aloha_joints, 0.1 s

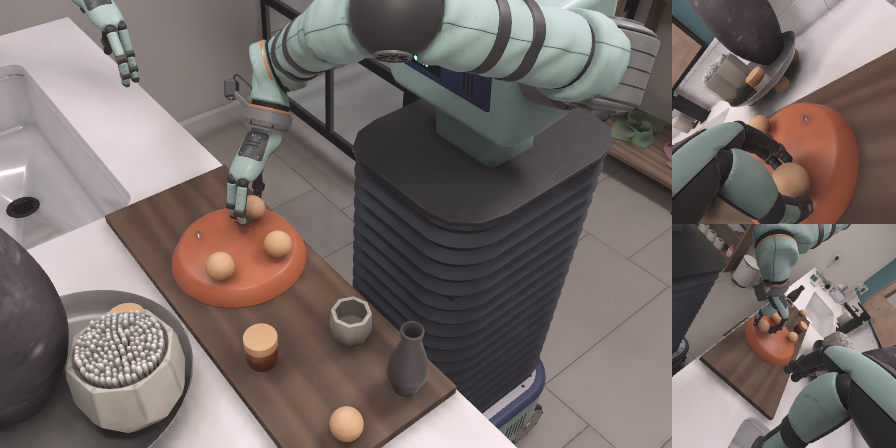R joints 103 88 -90 93 -63 85 88, 481 -299 196, 0 0 -100, 7 100 0, 81, tips 13 -10 103, 18 89 104, 3 90 105. L joints 125 16 -106 102 114 -96 172, 425 -46 61, 0 0 -100, -84 -54 0, 38, tips 13 -16 104, 18 -65 105, 4 -67 105. Torso joints 227. Base. Camera 771 604 696, -45 -58 -68, -79 61 0
[2.187, 0.278, -1.859, 1.788, 1.985, -1.676, 3.010, 0.47, 0.013, -0.016, 0.104, 0.018, -0.065, 0.105, 0.004, -0.067, 0.105, 1.805, 1.540, -1.571, 1.619, -1.108, 1.482, 1.532, 1.00, 0.013, -0.010, 0.103, 0.018, 0.089, 0.104, 0.003, 0.090, 0.105, 0.227, 0.000, 0.000, 0.000]

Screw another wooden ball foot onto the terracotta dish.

[2.198, 0.275, -1.866, 1.784, 2.002, -1.672, 3.017, 0.55, 0.013, -0.011, 0.104, 0.018, -0.068, 0.106, 0.003, -0.069, 0.105, 1.810, 1.540, -1.570, 1.620, -1.110, 1.484, 1.535, 1.00, 0.013, -0.010, 0.103, 0.018, 0.089, 0.104, 0.003, 0.090, 0.105, 0.226, 0.000, 0.000, 0.000]
